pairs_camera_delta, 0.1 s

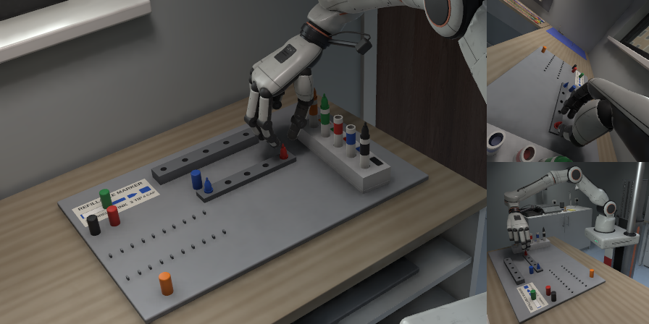R 78 -57 1450, 2 84 54, -92 23 -32, 23, tips 22 44 176, 34 88 178, 9 89 178, -14 57 94, -30 55 85. Base. Camera 858, -9 -82 -56

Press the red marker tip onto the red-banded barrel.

position x=+3 y=+10 z=+8 rotation rx=+0.0 ry=+0.4 rz=+0.2 grip=+1 thumb thumb_x=+0 thumb_y=+0 thumb_z=+0 index index_x=+0 index_y=+0 index_z=+0 middle middle_x=+0 middle_y=+0 middle_z=+0 ring ring_x=+0 ring_y=+0 ring_z=+0 little little_x=+0 little_y=+0 little_z=+0 | base forward=+0 left=+0 turn_left=+0.0
